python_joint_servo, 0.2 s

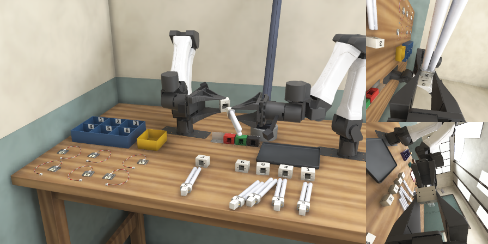R joints 11 -23 163 -49 20 91, 230 -87 196, 14 99 -1, 4 0 100, 39. L joints 44 -9 157 -59 49 -86, 285 -28 190, 8 -100 1, 6 2 100, 31. Camera 1420 314 623, -85 -39 -36, -40 91 -4
right.servo_j([0.200, -0.402, 2.850, -0.850, 0.341, 1.586])
right.gripper.move(0.039)
left.servo_j([0.768, -0.156, 2.744, -1.033, 0.848, -1.498])
left.gripper.move(0.031)

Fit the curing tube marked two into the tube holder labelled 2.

right.gripper.move(0.029)
left.servo_j([0.778, -0.158, 2.748, -1.034, 0.857, -1.498])
left.gripper.move(0.021)
